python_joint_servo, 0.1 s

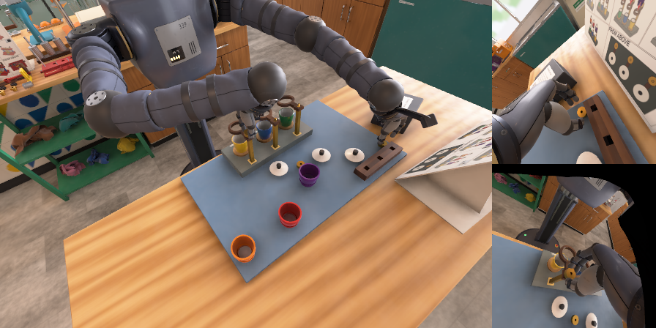R joints 87 13 -81 70 121 -104 -98, 480 -17 168, 0 0 -100, -94 33 0, 18, tips 15 30 124, 24 64 126, 6 62 125, -10 40 63, -21 40 56. L joints 79 18 -82 36 44 -96 107, 699 344 53, 0 0 -100, 0 -100 0, 36, tips 15 -21 124, 24 -72 125, 6 -72 126, -10 -40 66, -21 -39 60. Torso joints 701. Base. Camera 860 -269 589, -54 32 -78, 61 78 -10
right.servo_j([1.516, 0.235, -1.409, 1.224, 2.116, -1.823, -1.704])
right.gripper.move(0.018)
right.move_thumb(0.015, 0.030, 0.124)
right.move_index(0.024, 0.064, 0.126)
right.move_middle(0.006, 0.062, 0.125)
right.move_ring(-0.010, 0.040, 0.063)
right.move_little(-0.021, 0.040, 0.056)
left.servo_j([1.375, 0.323, -1.424, 0.630, 0.773, -1.669, 1.870])
left.gripper.move(0.036)
left.move_thumb(0.015, -0.021, 0.124)
left.move_index(0.024, -0.072, 0.125)
left.move_middle(0.006, -0.072, 0.126)
left.move_ring(-0.010, -0.040, 0.066)
left.move_little(-0.021, -0.039, 0.060)
torso.move(0.701)
base.move(0.000, 0.000, 0.000)

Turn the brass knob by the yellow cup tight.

right.servo_j([1.508, 0.327, -1.408, 1.327, 2.125, -1.659, -1.476])
right.gripper.move(0.003)
right.move_thumb(0.015, 0.040, 0.121)
right.move_index(0.023, 0.058, 0.124)
right.move_middle(0.006, 0.056, 0.123)
right.move_ring(-0.010, 0.040, 0.060)
right.move_little(-0.020, 0.040, 0.054)
left.servo_j([1.374, 0.321, -1.424, 0.628, 0.772, -1.668, 1.871])
left.gripper.move(0.035)
left.move_ring(-0.010, -0.040, 0.067)
